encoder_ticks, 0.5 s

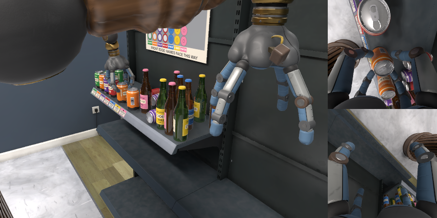R joints 93 91 -78 105 94 -101 -78, 503 -646 299, 0 0 -100, 0 100 0, 195, tips 0 -110 179, 109 0 179, 0 109 179, -109 0 179. L joints 50 113 -125 116 88 -43 -80, 640 292 97, 17 -2 -99, 79 60 12, 75, tips 0 48 178, 47 0 178, 0 -47 178, -47 0 178. Torso joints 511. Base. Camera 81 -921 502, 53 76 -38, 82 -57 1
3110,3078,1157,3245,3113,898,1164,195,0,-110,179,109,0,179,0,109,179,-109,0,179,2618,3331,624,3374,3045,1555,1139,75,0,48,178,47,0,178,0,-47,178,-47,0,178,511,0,0,2048

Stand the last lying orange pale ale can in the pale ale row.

3111,3077,1157,3245,3112,899,1163,195,0,-110,179,109,0,179,0,109,179,-109,0,179,2611,3276,682,3294,3171,1410,1205,77,0,48,178,48,0,179,0,-48,179,-49,0,179,512,0,0,2048
